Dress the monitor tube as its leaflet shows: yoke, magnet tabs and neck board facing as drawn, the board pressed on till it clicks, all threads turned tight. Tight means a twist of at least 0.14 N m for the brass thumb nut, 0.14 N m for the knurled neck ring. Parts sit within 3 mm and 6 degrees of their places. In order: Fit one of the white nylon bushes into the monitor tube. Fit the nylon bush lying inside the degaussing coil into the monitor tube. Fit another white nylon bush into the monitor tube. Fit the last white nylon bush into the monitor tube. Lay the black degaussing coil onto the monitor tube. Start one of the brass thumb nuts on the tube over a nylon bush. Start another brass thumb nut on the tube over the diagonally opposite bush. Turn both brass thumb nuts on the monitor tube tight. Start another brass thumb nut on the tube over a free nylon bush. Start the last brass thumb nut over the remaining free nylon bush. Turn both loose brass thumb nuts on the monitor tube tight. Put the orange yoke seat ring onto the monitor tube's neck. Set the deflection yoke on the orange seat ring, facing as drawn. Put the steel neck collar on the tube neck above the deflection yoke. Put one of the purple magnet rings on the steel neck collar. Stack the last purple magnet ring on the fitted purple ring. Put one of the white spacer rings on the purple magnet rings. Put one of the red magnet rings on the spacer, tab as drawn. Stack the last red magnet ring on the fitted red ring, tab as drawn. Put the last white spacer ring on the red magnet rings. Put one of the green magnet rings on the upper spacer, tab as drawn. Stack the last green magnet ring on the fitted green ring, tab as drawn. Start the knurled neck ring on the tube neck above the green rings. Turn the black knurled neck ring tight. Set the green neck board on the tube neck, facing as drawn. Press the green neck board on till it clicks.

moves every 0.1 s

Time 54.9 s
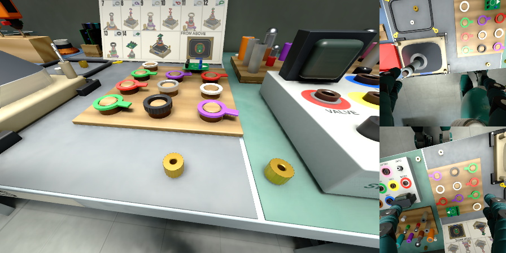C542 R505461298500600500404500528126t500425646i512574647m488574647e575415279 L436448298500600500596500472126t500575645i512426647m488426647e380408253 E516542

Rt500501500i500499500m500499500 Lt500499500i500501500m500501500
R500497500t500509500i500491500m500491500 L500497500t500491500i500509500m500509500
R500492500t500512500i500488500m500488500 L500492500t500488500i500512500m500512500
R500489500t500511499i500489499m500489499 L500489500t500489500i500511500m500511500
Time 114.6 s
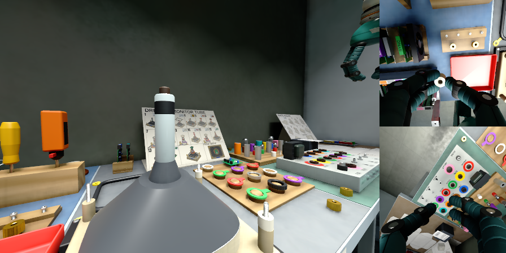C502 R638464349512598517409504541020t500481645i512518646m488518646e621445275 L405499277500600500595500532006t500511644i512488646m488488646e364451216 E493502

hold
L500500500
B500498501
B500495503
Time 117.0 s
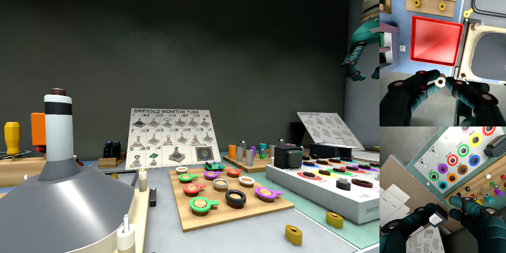C502 R639465349512598517409504541020t500481645i512518646m488518646e621445275 L405499277500600500595500532006t500511645i512488646m488488646e364451216 E493502

B499465518
B499466517
B499468516
B500471515
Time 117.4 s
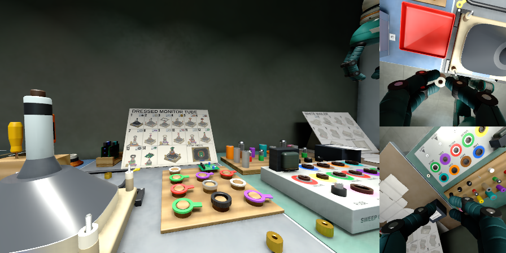C502 R639465349512598517409504541020t500481645i512518646m488518646e621445275 L405499277500600500595500532006t500511645i512488646m488488646e364451216 E493502

B500473514
B500476513
B499479511
B499482509
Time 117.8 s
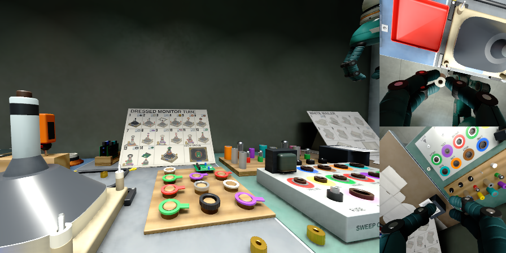C502 R639465349512598517409504541020t500481645i512518646m488518646e621445275 L405499277500600500595500532006t500511645i512488646m488488646e364451216 E493502

B500485508
B500488507
B500491505
B500495502
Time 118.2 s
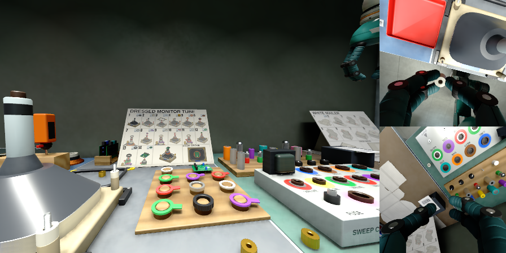C502 R638465349512598517409504541020t500481645i512518646m488518646e621445275 L405499277500600500595500532006t500511645i512488646m488488646e364451216 E493502

hold
hold
hold
hold
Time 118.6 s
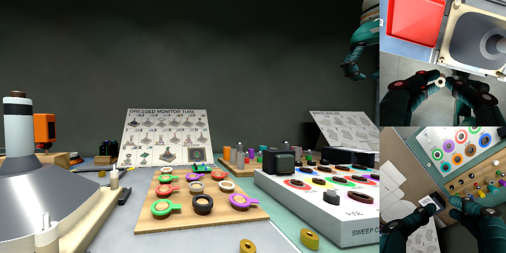C502 R638464349512598517409504541020t500481645i512518646m488518646e622445275 L405499277500600500595500532006t500511645i512488646m488488646e364451216 E493502

hold
hold
hold
R501509500499504500500t500499500i500501500m500501500 L500509498
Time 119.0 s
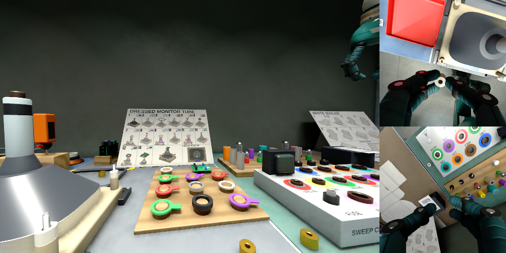C502 R639465349512598517409504542020t500481645i512518646m488518646e621445275 L405500277500600500595500532006t500511645i512488646m488488646e364451216 E493502

R503521499499509501500 L500519497500501500500
R508534496498514502500m500501500 L500530495500502500500
R513544493497519503500 L500536494500502500500
R519552490497523504500 L500532495500502500500
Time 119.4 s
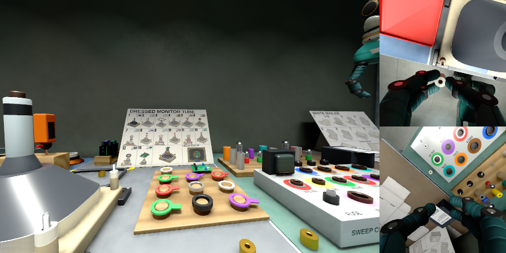C502 R643481346512599510422503562021t500480645i512519646m488519646e625449272 L405513275500600500595500530006t500511645i512488646m488488646e364452214 E493502

R522557487497526505500 L500523497
R523559487497527505500 L500512499
R522560488497526505500
R518561490498526506500
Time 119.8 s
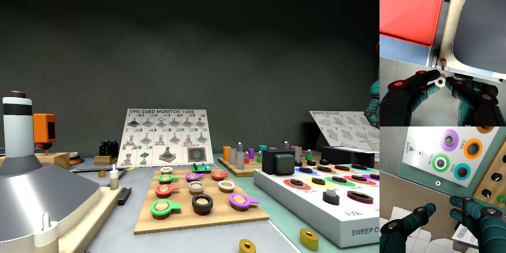C502 R652508340507600502452502588021t500480645i512519646m488519646e629455267 L405517275500600500596500529006t500511645i512488646m488488646e364452213 E493502

R515561492499526506500
R510557494499524505500e500510504
R506551496500521504500
R503537499501513503500
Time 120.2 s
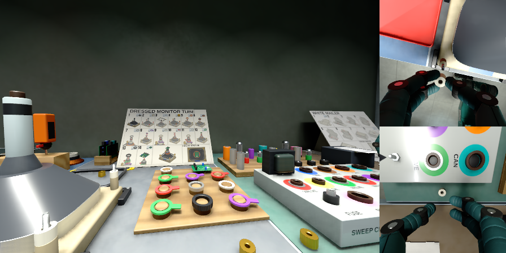C502 R656531337501600500484500599021t500480645i512519646m488519646e630460269 L405517275500600500596500529006t500511645i512488646m488488646e364452213 E493502

R502525499500505501500
R500512500
hold
hold
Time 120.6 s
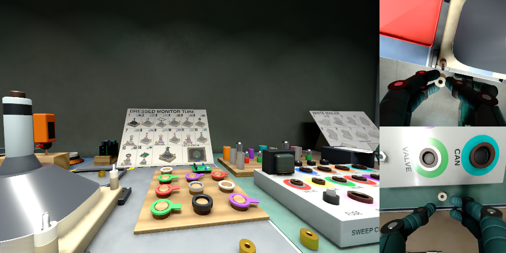C502 R656536338500600500486500599021t500480645i512519646m488519646e630462270 L405517275500600500596500529006t500511645i512488646m488488646e364452213 E493502

hold
R499506499 L500507504
R497512498 L501514508
R497517499 L501521506
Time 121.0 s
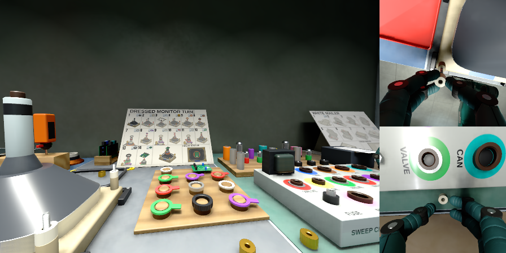C502 R656539337500600500486500599021t500480645i512519646m488519646e630463269 L406521277500600500596500529006t500511645i512488646m488488646e364452216 E493502

R498519499 L500525502
R499515499 L500523500
R500510499 L500516500
hold
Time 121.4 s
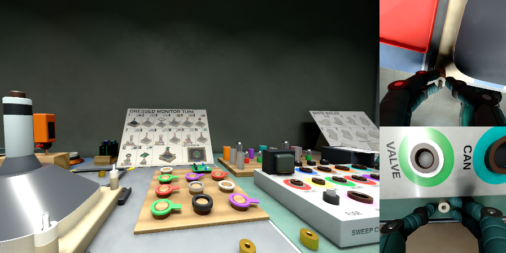C502 R655545337500600500486500599021t500480645i512519646m488519646e630465270 L406530277500600500596500529006t500511645i512488646m488488646e364452218 E493502

L500502500
R500500500t500504500i500496500m500496500 Lt500492497i500506498m500508497
Rt500505500i500495500 Lt500497499i500502499m500503499
Rt500505500m500496500 Lt500501500i500499500m500499500
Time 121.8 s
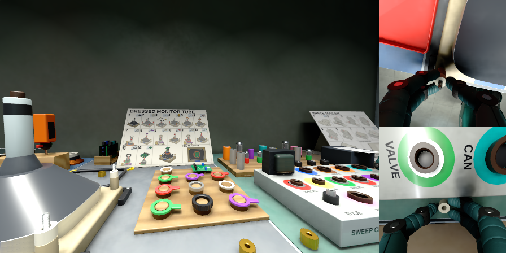C502 R655545337500600500486500599014t500484645i512515646m488516646e630465270 L406530277500600500596500529007t500512645i512487646m488488646e364452219 E493502

Rt500505500i500495500m500495500 Lt500502500i500498500m500498500
Rt500505500i500495500 Lt500503500i500497500m500497500
Rt500501500m500495500 Lt500503500i500496500m500496500
Rt500504498i500497499m500498499
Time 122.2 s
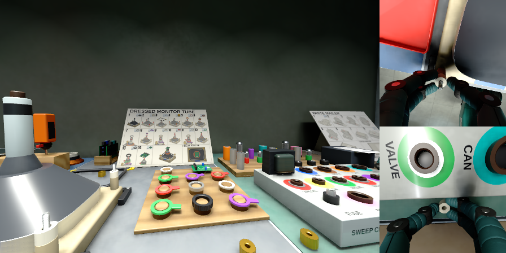C502 R655545337500600500486500599009t500486646i512512647m488512647e630465270 L406530277500600500596500529014t500515645i512484646m488484646e364452219 E493502

Rt500509496i500494497m500495497 Lt500503500i500499500
Rt500513494i500492496m500492496 Lt500503500i500499500
hold
Rt500512495i500490496m500492497 Lm500499500
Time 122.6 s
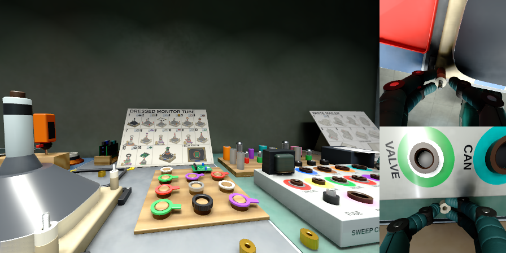C502 R655545337500600500486500599006t500489645i512512646m488512646e630465270 L406530277500600500596500529018t500518645i512483646m488483646e364452219 E493502

Li500499501
hold
R500498500 L500498500t500501500
R500491500 L500490500
R499480501 L500480500
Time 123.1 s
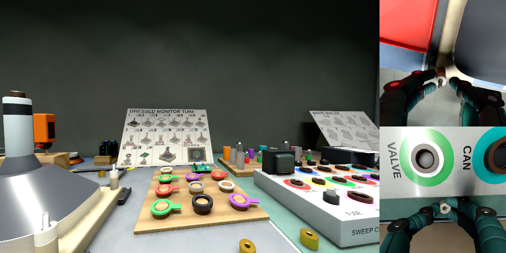C502 R655544337500600500486500599006t500489645i512512646m488512646e630464270 L406528277500600500596500529020t500519645i512482647m488482646e364452218 E493502

R496466505 L499467500
R492454509 L500456500
R481448511 L500452500
R471447510 L500454500
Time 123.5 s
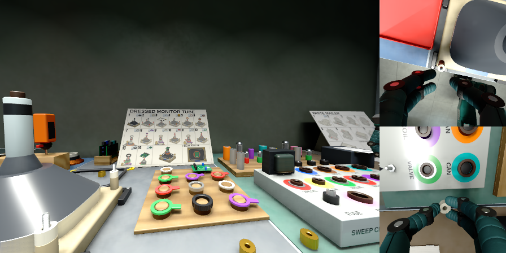C502 R651525340500600500486500599006t500489645i512512646m488512646e629459269 L406511277500600500596500529020t500519645i512482647m488482646e364451215 E493502

R460451507 L500465500
R453457505 L501478500
R447465504 L500490500
R443471502e495489505
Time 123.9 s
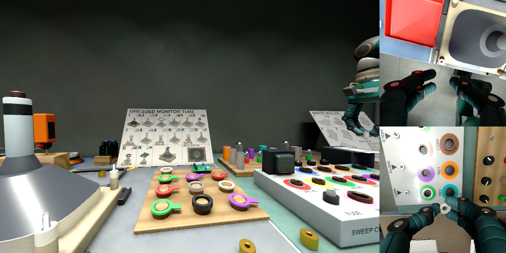C502 R631506343500600500486500599006t500489645i512512646m488512646e628455269 L406500277500600500596500529020t500519645i512482647m488482646e364450216 E493502

R440476500e494491507
R438480499 L500500500
R438485498
R437488498
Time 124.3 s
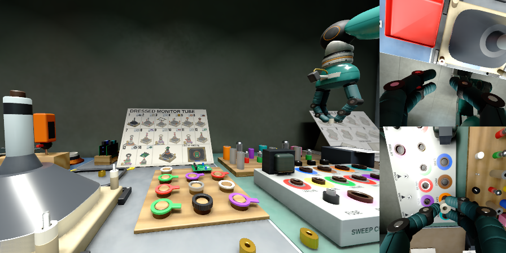C502 R604497343500600500486500599006t500489645i512512646m488512646e625452273 L406500277500600500596500529020t500519645i512482647m488482646e364450216 E493502

R436492497
R436494497
R436496496e480496525
R435498496e476493526
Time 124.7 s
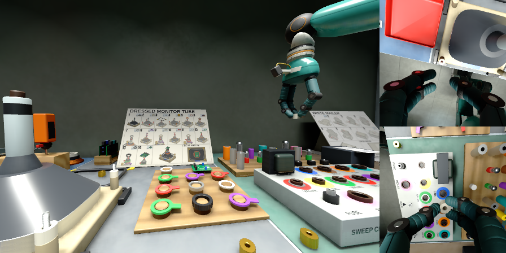C502 R576494342500600500486500599006t500489645i512512646m488512646e618451282 L406500277499600500596501529020t500519645i512482647m488482646e364450216 E493502

R435500496500500500500
R436502495
R436503495
R436505495
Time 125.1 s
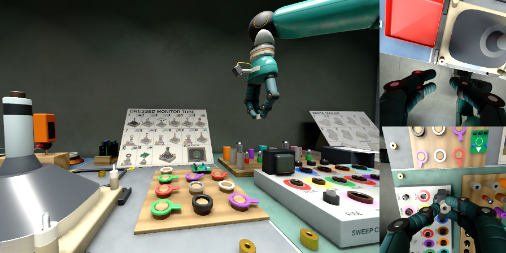C502 R548495340501600500486500599006t500489645i512512646m488512646e605450295 L406500277499600500596501529020t500519645i512482647m488482646e364450216 E493502

R436506495e459499526
R436507495e455498524
R436508494e454500521
R436509494e449501519
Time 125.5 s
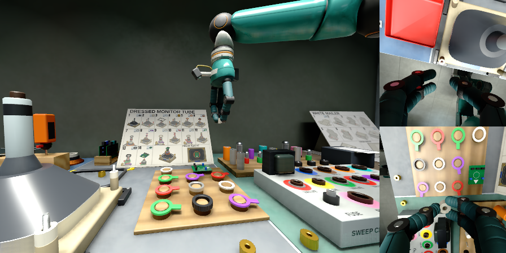C502 R519498337501600500486500599006t500489645i512512646m488512646e586450305 L406500277499600500596501529020t500519645i512482647m488482646e364450216 E493502

R436510495e448502515
R437511494e446505512
R437512494e444506508
R437513494e443505503
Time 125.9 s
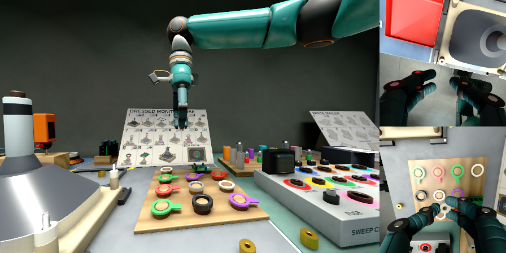C502 R491503335501600500486500599006t500489645i512512646m488512646e561451311 L406500277499600500596501529020t500519645i512482647m488482646e364450216 E493502

R437514494e441505498
R438514493500500501500
R443514494
R450513495
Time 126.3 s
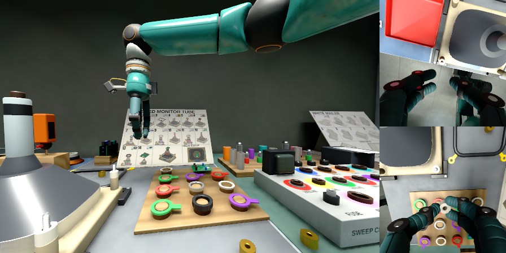C502 R465509332500600500486500599006t500489645i512512646m488512646e535455308 L406500277499600500596501529020t500519645i512482647m488482646e364450216 E493502

R463510496
R476506497
R489502499500500500500
R497501500
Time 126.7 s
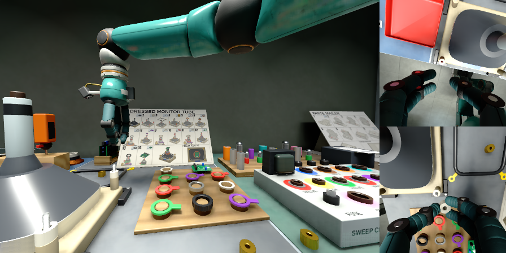C502 R453512331500600500486500599006t500489645i512512646m488512646e522458304 L406500277500600500596501529020t500519645i512482647m488482646e364450216 E493502

R500500500t500510495i500489495
R500500500
hold
B500503500
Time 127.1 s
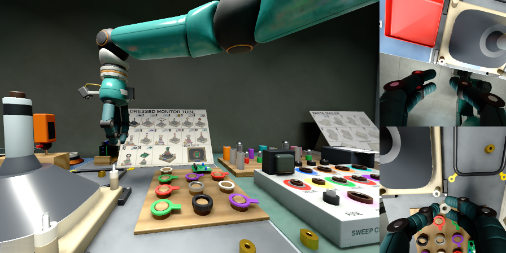C502 R453512331500600500486500599006t500488645i512511646m488511646e522458304 L406500277500600500596500529020t500519645i512482647m488482646e364450216 E493502

B500507500
B500513500
B501518501
B501522501
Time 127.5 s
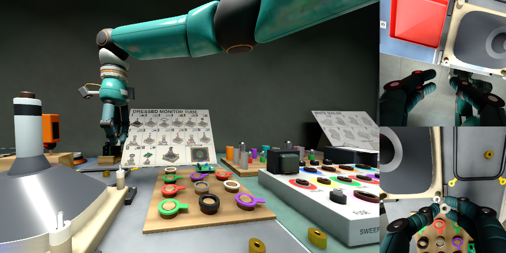C502 R453512331500600500486500599006t500488645i512511646m488511646e522458304 L406500277499600500596501529020t500519645i512482647m488482646e364450216 E493502

B501526501
B501530500
B501533500
B501534501
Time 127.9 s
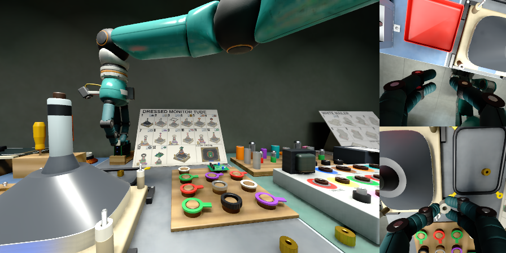C502 R453512331500600500486500599006t500488645i512511646m488511646e522458304 L406500277499600500596501529020t500519645i512482647m488482646e364450216 E493502

B501535501
B501536501
B501536501
B501536501
